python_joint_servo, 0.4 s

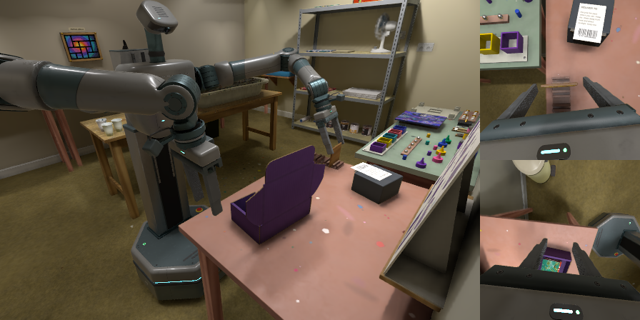R joints 112 44 -113 92 -69 77 -42, 651 -277 172, 1 13 -99, -100 10 0, 65. L joints 110 59 -122 104 -103 57 -128, 686 413 91, 42 2 -91, 5 -100 0, 118. Torso joints 613. Base. Camera 1040 -570 524, -61 65 -45, 74 67 -3
right.servo_j([1.962, 0.776, -1.964, 1.599, -1.208, 1.352, -0.736])
right.gripper.move(0.065)
left.servo_j([1.924, 1.035, -2.121, 1.807, -1.806, 0.992, -2.232])
left.gripper.move(0.118)
torso.move(0.613)
base.move(0.000, 0.000, 0.000)

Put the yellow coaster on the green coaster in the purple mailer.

left.servo_j([1.922, 1.038, -2.122, 1.811, -1.817, 0.989, -2.226])
left.gripper.move(0.079)
